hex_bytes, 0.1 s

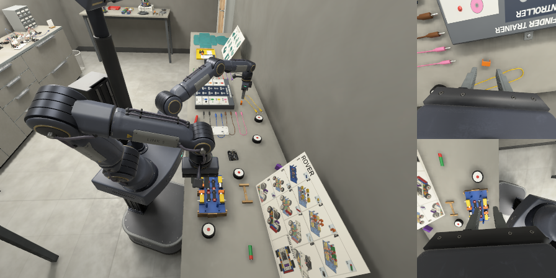R -6 582 355, 0 100 0, -100 0 -5, 30. L 290 774 1228, 0 100 0, 20 0 98, 44. Base. Camera 853, 3 71 70, 100 -4 0

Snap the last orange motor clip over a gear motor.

800800800800800800BAD8117F08C17FD7E882E9A4800800800
